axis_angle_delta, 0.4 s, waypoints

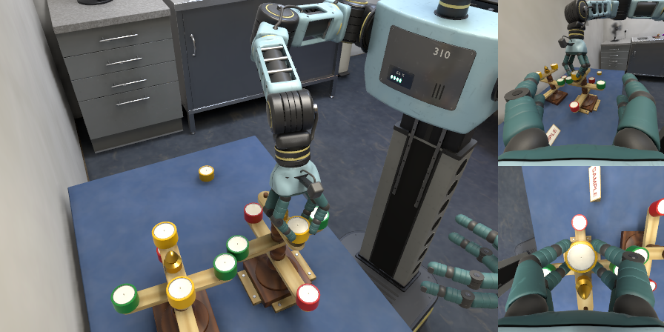R 565 48 247, 11 27 -96, 93 -36 0, 25, tips 19 -20 129, 19 21 130, -19 21 130, -19 -21 130. L 498 278 331, 16 -99 -7, -98 -15 -13, 112, tips 19 66 131, 19 -66 131, -19 -66 131, -19 66 131. Base. Camera 955 352 808, -51 -57 -65, -74 67 -1

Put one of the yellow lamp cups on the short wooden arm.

right position: 0.0 0.0 -1.0; gripper: 1.0; thumb: -0.1 2.7 -1.3; index: 0.1 -4.2 -2.7; middle: 0.1 -4.2 -2.8; ring: 0.1 4.2 -2.8
left position: 0.0 0.0 0.0; rotation: 0.82 -0.58 -0.04 0.1
base: 0.0 0.0 0.0
